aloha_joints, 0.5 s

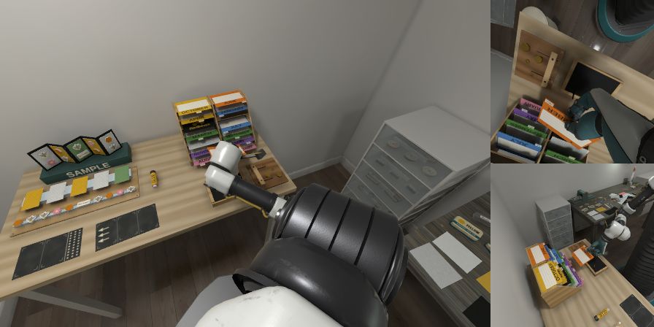R joints -7 33 115 4 -86 -123, 400 -482 136, 65 -68 -33, -23 23 -95, 0, tips 16 40 124, 23 53 125, 7 51 125, -10 41 57, -21 41 52. Torso joints 459. Base. Head -55 48. Camera 36 -70 710, 39 -55 -74, -82 -58 0
[-0.120, 0.572, 2.008, 0.077, -1.504, -2.146, 0.00, 0.016, 0.040, 0.124, 0.023, 0.053, 0.125, 0.007, 0.051, 0.125, -0.010, 0.041, 0.057, -0.021, 0.041, 0.052, 0.459, 0.000, 0.000, 0.000, -0.956, 0.836]

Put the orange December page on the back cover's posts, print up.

[-0.295, 0.204, 2.109, -0.349, -1.389, -2.267, 0.00, 0.016, 0.055, 0.119, 0.022, 0.048, 0.122, 0.006, 0.045, 0.122, -0.010, 0.043, 0.056, -0.021, 0.041, 0.052, 0.459, 0.000, 0.000, 0.000, -0.955, 0.836]
